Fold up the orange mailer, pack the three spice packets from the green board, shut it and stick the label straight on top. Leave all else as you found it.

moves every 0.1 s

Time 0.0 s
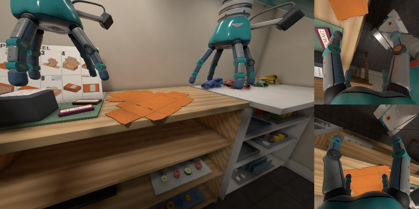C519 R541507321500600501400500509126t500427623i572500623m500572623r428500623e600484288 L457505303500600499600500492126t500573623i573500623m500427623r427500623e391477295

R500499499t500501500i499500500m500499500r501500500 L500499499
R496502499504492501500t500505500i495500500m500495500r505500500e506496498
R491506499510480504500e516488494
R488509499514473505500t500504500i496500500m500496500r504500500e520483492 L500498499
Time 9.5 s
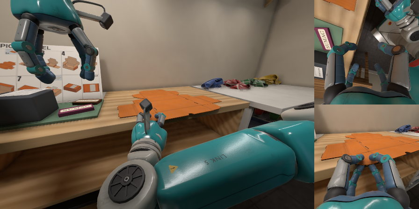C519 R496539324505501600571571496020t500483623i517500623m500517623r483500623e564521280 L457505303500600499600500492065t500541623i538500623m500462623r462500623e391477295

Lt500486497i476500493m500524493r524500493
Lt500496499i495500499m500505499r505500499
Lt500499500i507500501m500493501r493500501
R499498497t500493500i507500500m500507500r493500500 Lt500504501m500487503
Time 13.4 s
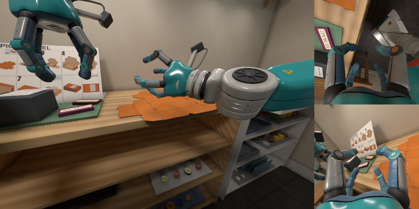C519 R492503326419489558502598521060t500464623i537500623m500537623r464500623e606494283 L457504303500600499600500492059t500536623i536500623m500464623r464500623e391477295

R484494496480479502500e499485504
R488496496478480499500e499484504
R492499497476483495500e499483504
R497503499474486491500
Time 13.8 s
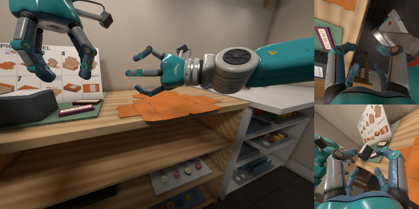C519 R486503325406506533502599489060t500464623i537500623m500537623r464500623e605487285 L457504303500600499600500492059t500536623i536500623m500464623r464500623e391477295

R502504500473489489500e497483504
R508505502472493486500e498482503
R513506504472498483500e497483503
R518506506472502481500e498484502
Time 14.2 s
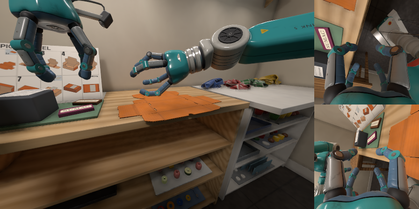C519 R490507325407535514524584451060t500464623i537500623m500537623r464500623e604480286 L457504303500600499600500492059t500536623i536500623m500464623r464500623e391477295

R523505507473506480500e498483502
R527503508474510479500e499482501
R530500509476514479500e498483501
R533498510478516479500e497483501
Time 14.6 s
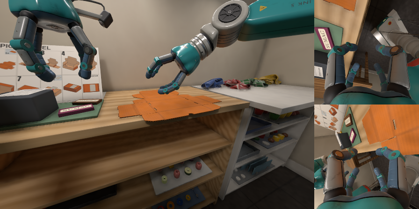C519 R501510329424565507535549420060t500464623i537500623m500537623r464500623e603473287 L457504303500600499600500492059t500536623i536500623m500464623r464500623e391477295

R534496509480518480500e497486501
R534494508482520481500e498486500
R534492507484520482500e499487499
R533489505487520483500e498490500
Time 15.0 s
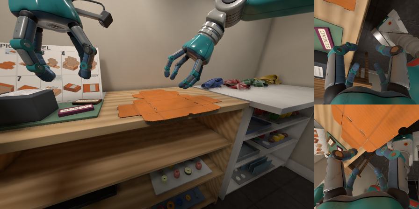C519 R517508334448585504518516403060t500464623i537500623m500537623r464500623e603467287 L457504303500600499600500492059t500536623i536500623m500464623r464500623e391477295

R530489504489519484500e497489500
R528489503490519486500e497490500
R525488502492517488500e498492500
R522490501494515490500e499495500
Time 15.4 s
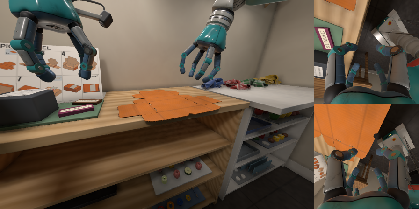C519 R530504335468595503492500400060t500464623i537500623m500537623r464500623e602463286 L457504303500600499600500492059t500536623i536500623m500464623r464500623e391477295

R517491500496512491500e498494500
R513492499497510493500e499496500
R510493500498507495500
R506496499499504497500
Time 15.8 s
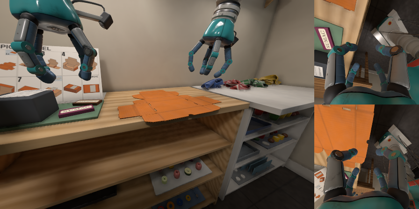C519 R537502336478598502476497403060t500464623i537500623m500537623r464500623e602462286 L457505303500600499600500492059t500536623i536500623m500464623r464500623e391477295

hold
R500498499
hold
hold
L510499503504486499500e503486502
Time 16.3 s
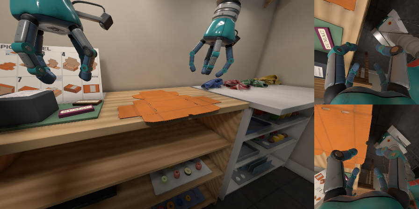C519 R537502336480598502475497403060t500464623i537500623m500537623r464500623e602461286 L457505303500600499600500492059t500536623i536500623m500464623r464500623e391477295

L521499506507473498500e508470504
L525498507508468497500e513467505
L525498508509467496500e516477507
L524499507508468495500
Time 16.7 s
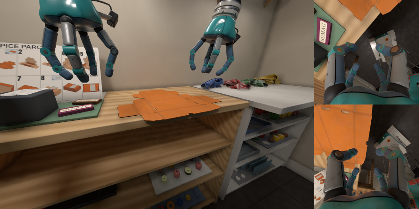C519 R537501336480598502475497403060t500464623i537500623m500537623r464500623e602461286 L467504307501599511593495536059t500536623i536500623m500464623r464500623e396465297

L524499507508468494500
L525500507508468493500
L525500507508468492500
L524499507508468491500
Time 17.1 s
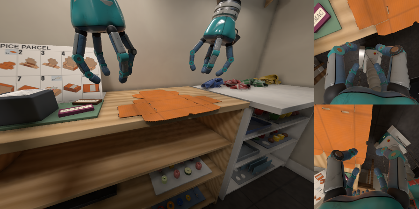C519 R537501336480598502475497403060t500464623i537500623m500537623r464500623e602461286 L477505311502597523565481573059t500536623i536500623m500464623r464500623e405464301

L524499508508468490500
L524499508508469489500
L523499507507472489500
L514499503505483493500
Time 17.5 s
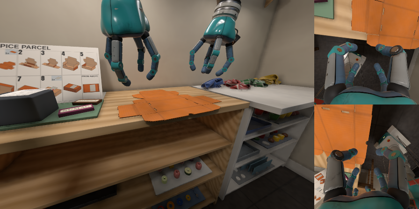C519 R537501336480598502475497403060t500464623i537500623m500537623r464500623e602461286 L488505315503593535522465591059t500536623i536500623m500464623r464500623e416464304

L504499500502494497500
hold
L500499499500500500500
hold
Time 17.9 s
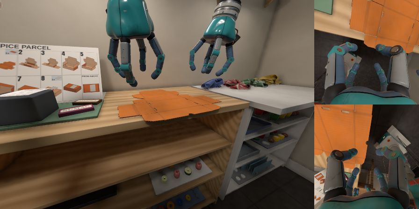C519 R537501336480598502475497403060t500464623i537500623m500537623r464500623e602461286 L489505315503593537516463591059t500536623i536500623m500464623r464500623e417464304

L500498499
B500500495
B499500486
B498500475
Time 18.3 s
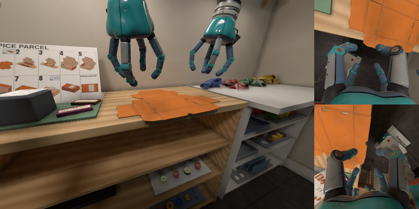C520 R537501336480598502475497403060t500464623i537500623m500537623r464500623e602461286 L489505315503593537516463591059t500536623i536500623m500464623r464500623e417464304

R501498498 B497499465
B496498456
L501499500 B496497447
R501499500 B495495440
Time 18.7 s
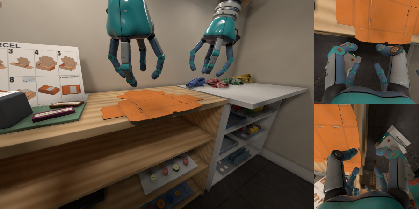C519 R538501336480598502475497403060t500464623i537500623m500537623r464500623e602461286 L489505315503593537517463591059t500536623i536500623m500464623r464500623e417464305

L501499500 B495493433
R500498499 B494491426
R501498499 B494488421
L500498499 B494486413
